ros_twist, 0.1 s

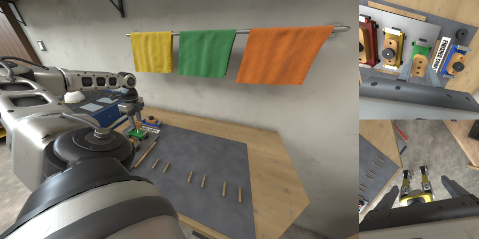R 280 -101 282, 0 0 -100, 0 -100 0, 110. L 188 603 97, 0 0 -100, 83 55 0, 34. Base. Head 56 32. Camera 90 74 431, 47 70 -54, 83 -56 0

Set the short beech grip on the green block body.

right_twist: {linear: {x: 0.000, y: 0.000, z: 0.000}, angular: {x: 0.00, y: 0.00, z: 0.00}}
right_gripper: {position: 0.110}
left_twist: {linear: {x: 0.006, y: 0.008, z: -0.026}, angular: {x: 0.00, y: 0.00, z: 0.00}}
left_gripper: {position: 0.023}
cmd_vel: {linear: {x: 0.000, y: 0.000}, angular: {z: 0.00}}
head: {pan: 0.00, tilt: 0.00}
